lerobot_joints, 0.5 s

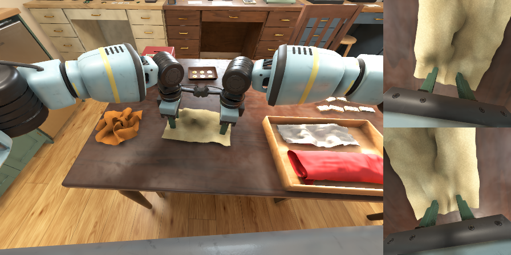R joints 130 31 -105 96 93 -77 -14, 543 -135 14, 2 1 -100, 98 -20 2, 42. L joints 126 13 -101 77 93 -80 -39, 580 42 14, 2 0 -100, -98 21 -2, 42. Torso joints 290. Base. Head -3 52. Camera 223 -4 424, 62 -3 -79, -5 -100 0
{"right_j1.pos": 129.7, "right_j2.pos": 30.5, "right_j3.pos": -104.6, "right_j4.pos": 96.1, "right_j5.pos": 92.5, "right_j6.pos": -76.6, "right_j7.pos": -13.7, "right_grip.pos": 38, "left_j1.pos": 126.2, "left_j2.pos": 13.2, "left_j3.pos": -100.6, "left_j4.pos": 76.8, "left_j5.pos": 93.2, "left_j6.pos": -80.2, "left_j7.pos": -38.7, "left_grip.pos": 38, "t1.pos": 290.0, "forward.pos": 0.0, "left.pos": 0.0, "turn_left.pos": 0.0, "pan.pos": -3.0, "tilt.pos": 52.0}

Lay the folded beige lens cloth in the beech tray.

{"right_j1.pos": 129.3, "right_j2.pos": 30.1, "right_j3.pos": -105.0, "right_j4.pos": 95.2, "right_j5.pos": 92.0, "right_j6.pos": -76.4, "right_j7.pos": -14.1, "right_grip.pos": 28, "left_j1.pos": 125.7, "left_j2.pos": 12.9, "left_j3.pos": -100.8, "left_j4.pos": 76.2, "left_j5.pos": 92.7, "left_j6.pos": -79.6, "left_j7.pos": -39.0, "left_grip.pos": 28, "t1.pos": 289.6, "forward.pos": 0.0, "left.pos": 0.0, "turn_left.pos": 0.0, "pan.pos": -2.9, "tilt.pos": 52.0}
